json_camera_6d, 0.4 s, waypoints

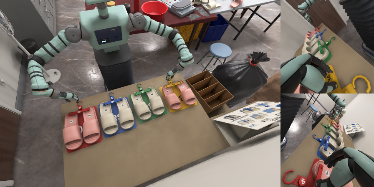R -451 49 882, 2 51 86, 100 -7 2, 40, tips 12 13 104, 17 66 105, 3 66 106. L 235 -119 1052, -2 52 85, 88 -39 26, 18, tips 13 -22 104, 18 -53 105, 3 -53 105. Base. Camera 1715, 0 -50 -86
{"right": {"position": [-0.451, 0.049, 0.882], "rotation": [-0.069, -0.857, 0.511, 0.997, -0.068, 0.021], "gripper": 0.040, "thumb": [0.012, 0.013, 0.104], "index": [0.017, 0.066, 0.105], "middle": [0.003, 0.066, 0.106]}, "left": {"position": [0.235, -0.119, 1.052], "rotation": [-0.471, -0.759, 0.450, 0.882, -0.392, 0.262], "gripper": 0.018, "thumb": [0.013, -0.022, 0.104], "index": [0.018, -0.053, 0.105], "middle": [0.003, -0.053, 0.105]}, "base": [0.000, 0.000, 0.000]}

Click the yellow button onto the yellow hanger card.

{"right": {"position": [-0.451, 0.049, 0.882], "rotation": [-0.069, -0.857, 0.511, 0.997, -0.068, 0.021], "gripper": 0.040, "thumb": [0.012, 0.013, 0.104], "index": [0.018, 0.065, 0.105], "middle": [0.003, 0.066, 0.105]}, "left": {"position": [0.254, -0.104, 1.086], "rotation": [-0.471, -0.758, 0.451, 0.882, -0.396, 0.255], "gripper": 0.003, "thumb": [0.014, -0.032, 0.102], "index": [0.017, -0.047, 0.103], "middle": [0.003, -0.050, 0.104]}, "base": [0.000, 0.000, 0.000]}
